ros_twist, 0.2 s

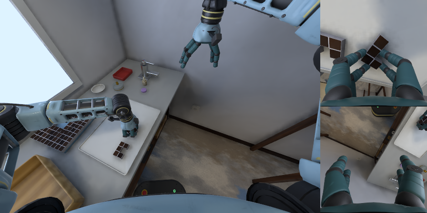R 539 -183 1135, 0 0 -100, 0 100 0, 112, tips 19 -66 131, 19 66 131, -19 66 131, -19 -66 131. L 404 131 823, 0 0 -100, 99 -13 0, 25, tips 19 19 131, 19 -23 131, -19 -15 130, -19 21 131. Base. Camera 130 -4 1367, 62 -3 -78, -5 -100 0

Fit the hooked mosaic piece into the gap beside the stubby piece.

right_twist: {linear: {x: 0.000, y: 0.000, z: 0.000}, angular: {x: 0.00, y: 0.00, z: 0.00}}
right_gripper: {position: 0.112}
right_thumb: {thumb_x: 0.000, thumb_y: 0.000, thumb_z: 0.000}
right_index: {index_x: 0.000, index_y: 0.000, index_z: 0.000}
right_middle: {middle_x: 0.000, middle_y: 0.000, middle_z: 0.000}
right_ring: {ring_x: 0.000, ring_y: 0.000, ring_z: 0.000}
left_twist: {linear: {x: 0.000, y: 0.006, z: 0.036}, angular: {x: 0.00, y: 0.00, z: 0.00}}
left_gripper: {position: 0.010}
left_thumb: {thumb_x: 0.000, thumb_y: 0.011, thumb_z: 0.002}
left_index: {index_x: 0.000, index_y: -0.020, index_z: 0.008}
left_middle: {middle_x: 0.000, middle_y: -0.023, middle_z: 0.005}
left_ring: {ring_x: 0.000, ring_y: 0.012, ring_z: 0.003}
cmd_vel: {linear: {x: 0.000, y: 0.000}, angular: {z: 0.00}}
